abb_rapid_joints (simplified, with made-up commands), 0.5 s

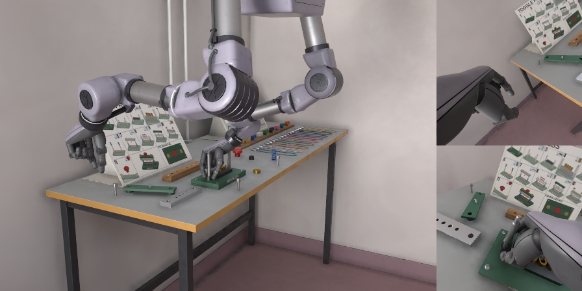R joints -23 -3 94 25 -36 -10, 312 -184 35, 0 34 -94, 100 -1 0, 9, tips 15 29 125, 22 61 126, 5 44 67, -12 42 59, -27 39 54. L joints -23 22 119 31 -57 -4, 354 300 181, -4 -14 -99, -97 26 0, 15, tips 15 -25 124, 22 -67 126, 5 -44 74, -11 -40 66, -27 -38 59. Torso joints 674. Base. Camera -474 1121 496, 49 -84 -23, -87 -50 0
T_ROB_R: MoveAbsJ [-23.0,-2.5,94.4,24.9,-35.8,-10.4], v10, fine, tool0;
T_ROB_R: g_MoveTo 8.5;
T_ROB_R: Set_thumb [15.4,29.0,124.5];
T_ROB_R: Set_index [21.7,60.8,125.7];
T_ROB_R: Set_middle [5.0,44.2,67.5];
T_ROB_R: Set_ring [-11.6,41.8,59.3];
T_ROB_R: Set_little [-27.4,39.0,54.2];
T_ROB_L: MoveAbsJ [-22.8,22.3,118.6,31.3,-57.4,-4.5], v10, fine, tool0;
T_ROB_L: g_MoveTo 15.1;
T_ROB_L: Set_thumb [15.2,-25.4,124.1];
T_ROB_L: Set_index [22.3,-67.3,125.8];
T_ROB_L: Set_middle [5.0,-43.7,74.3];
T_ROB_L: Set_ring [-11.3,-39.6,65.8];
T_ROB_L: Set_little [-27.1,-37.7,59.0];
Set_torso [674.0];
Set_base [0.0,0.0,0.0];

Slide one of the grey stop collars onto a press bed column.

T_ROB_R: MoveAbsJ [-23.4,-2.3,95.5,24.8,-36.4,-9.9], v10, fine, tool0;
T_ROB_R: g_MoveTo 10.0;
T_ROB_R: Set_thumb [15.0,27.3,124.5];
T_ROB_R: Set_index [21.7,61.9,125.7];
T_ROB_R: Set_middle [5.0,44.2,67.6];
T_ROB_R: Set_ring [-11.8,41.9,59.3];
T_ROB_R: Set_little [-27.7,38.9,54.3];
T_ROB_L: Set_thumb [15.3,-25.7,124.2];
T_ROB_L: Set_index [22.7,-67.4,125.8];
T_ROB_L: Set_middle [5.0,-43.7,74.4];
T_ROB_L: Set_ring [-11.4,-39.6,65.9];
T_ROB_L: Set_little [-27.1,-37.7,59.1];
